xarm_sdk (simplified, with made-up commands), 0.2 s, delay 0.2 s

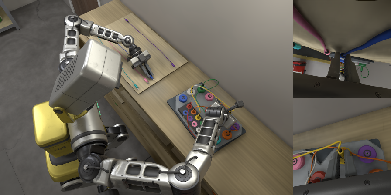R 640 -164 62, 63 16 -76, 24 -97 -1, 11. L 403 199 25, 27 -82 -50, 95 31 1, 11. Base. Camera 158 -435 928, 17 48 -86, 94 -35 -1
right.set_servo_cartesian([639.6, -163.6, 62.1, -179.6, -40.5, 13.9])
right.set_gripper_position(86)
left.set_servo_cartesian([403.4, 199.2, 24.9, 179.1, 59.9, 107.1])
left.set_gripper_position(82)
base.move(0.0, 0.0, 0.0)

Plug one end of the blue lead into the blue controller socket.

right.set_servo_cartesian([639.6, -163.6, 42.3, -179.7, -38.4, 14.1])
right.set_gripper_position(0)
left.set_servo_cartesian([407.0, 198.9, 23.4, 179.5, 59.9, 107.4])
left.set_gripper_position(0)
base.move(0.2, 0.1, 0.0)
